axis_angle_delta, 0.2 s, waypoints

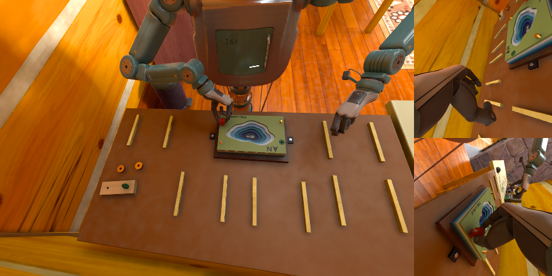R 344 -71 82, 49 -1 -87, 1 100 0, 7, tips 15 32 124, 15 63 125, 7 45 63. L 416 328 139, 45 10 -89, -65 72 -24, 28, tips 16 -17 107, 16 -76 107, 6 -43 74. Base. Camera 745 -11 722, -44 -16 -89, -11 99 -12

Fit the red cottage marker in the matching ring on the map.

right position: 0.0 0.0 0.0; gripper: 0.0; thumb: 0.1 1.0 -0.3; index: 0.2 -1.0 -0.3; middle: 0.0 0.0 0.0
left position: 0.0 0.0 0.0; rotation: 0.00 0.69 0.73 0.1; gripper: 2.8; thumb: -0.1 0.0 0.0; index: 0.0 0.0 0.0; middle: 0.0 0.0 0.0
base: 0.0 0.0 0.0
